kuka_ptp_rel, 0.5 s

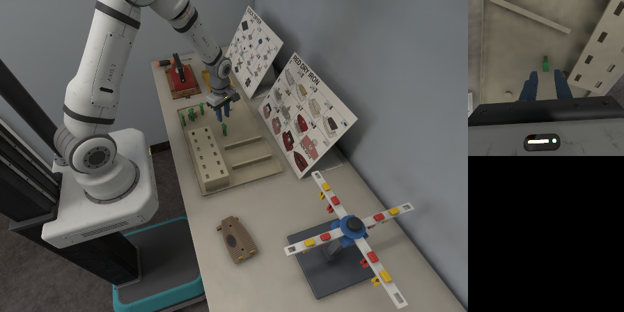R joints -28 35 117 -1 29 93, 474 220 118, 0 -1 -100, -90 -43 1, 28. Torso joints 569. Base. Camera 305 -519 811, 16 60 -78, 95 -31 -4

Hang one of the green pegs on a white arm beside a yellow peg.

PTP_REL {A1 -0.32, A2 0.94, A3 -0.09, A4 -0.22, A5 -0.73, A6 1.88}
